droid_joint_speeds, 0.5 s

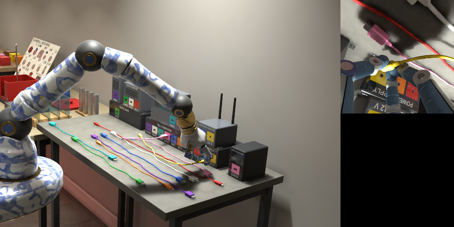R joints 39 40 7 84 26 37 -152, 619 -284 39, 48 7 -87, -16 99 -1, 11, tips 0 -23 145, -5 -2 143, -12 -4 149. Torso joints 413. Base. Camera -424 -1419 653, 59 75 -28, 80 -60 6

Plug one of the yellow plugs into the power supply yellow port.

[0.01, 0.04, 0.02, -0.06, -0.02, 0.05, -0.04, 0.73, 0.000, 0.000, 0.000, 0.000, 0.000, 0.000, 0.000, 0.000, 0.000, 0.000, 0.000, 0.000, 0.000]
